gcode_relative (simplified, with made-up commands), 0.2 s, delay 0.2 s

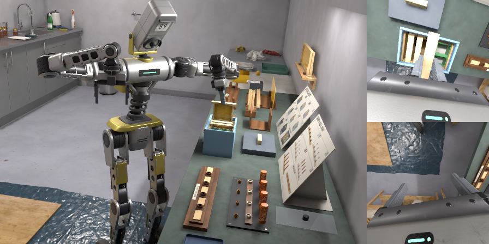R 330 -300 328, 0 0 -100, 49 87 0, 110. L 328 308 253, 17 17 -97, 71 -70 0, 23. Base. Camera 1759 -954 810, -77 55 -34, 56 82 6

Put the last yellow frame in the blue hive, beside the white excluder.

T2 G91 G1 X-0.5 Y-0.2 Z-16.1 A0.0 B0.0 C-0.3 S0.0
